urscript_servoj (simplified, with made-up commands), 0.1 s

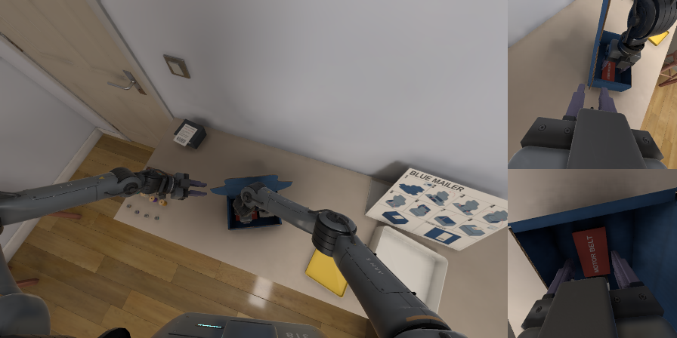R joints 40 -2 -88 54 -57 -41 32, 341 54 912, 0 0 -100, 98 18 0, 70. L joints 69 63 -120 97 -12 22 44, 399 236 1077, 11 -72 -68, -98 -19 4, 29. Torso joints 733. Base. Head 5 69. Camera 216 5 1840, 36 3 -93, 9 -100 0
right: servoj([0.6900, -0.0377, -1.5364, 0.9476, -1.0006, -0.7127, 0.5667])
right: rq_move(66)
left: servoj([1.2064, 1.0985, -2.1010, 1.6947, -0.2118, 0.3856, 0.7716])
left: rq_move(176)
set_torso([0.733])
set_base([0.000, 0.000, 0.0000])
set_head([0.0889, 1.1995])

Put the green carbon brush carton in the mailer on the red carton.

right: servoj([0.7089, 0.0391, -1.4652, 1.1411, -1.1659, -0.7822, 0.7045])
set_base([0.000, 0.000, -0.0001])
set_head([0.0919, 1.1992])
